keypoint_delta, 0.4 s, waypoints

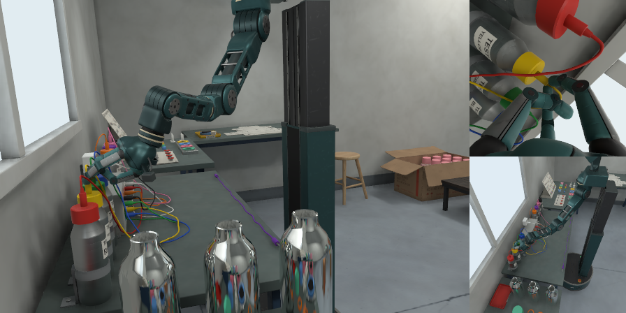R -338 208 832, -87 44 -23, -43 -90 -11, 17, tips 0 29 106, 9 5 151, -9 5 152. Base. Camera 447, -1 20 98, 100 5 0

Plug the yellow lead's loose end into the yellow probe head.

R498496499505508503500501501t500500500i480489486m519489487 B500500500
